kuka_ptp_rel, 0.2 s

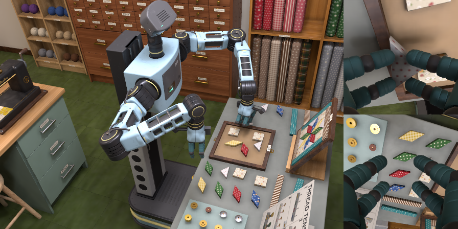R joints 126 86 -105 126 -76 105 116, 350 -337 262, 0 0 -100, -27 96 0, 30, tips 19 -23 131, 19 23 131, -19 23 131, -19 -23 131. L joints 88 33 -106 101 -95 74 -33, 440 97 49, -2 0 -100, -22 -98 0, 10, tips 19 13 109, 19 -14 109, -19 -13 109, -19 13 109. Torso joints 647. Base. Camera 704 -1212 1250, -35 68 -64, 92 38 -10

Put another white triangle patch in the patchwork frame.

R: PTP_REL {A1 0.03, A2 0.01, A3 0.03, A4 0.08, A5 0.03, A6 0.03, A7 0.08}
R: GRIP(30.1)
L: PTP_REL {A1 -1.30, A2 -2.77, A3 0.11, A4 -2.89, A5 -0.82, A6 -0.60, A7 5.48}
L: GRIP(0.0)
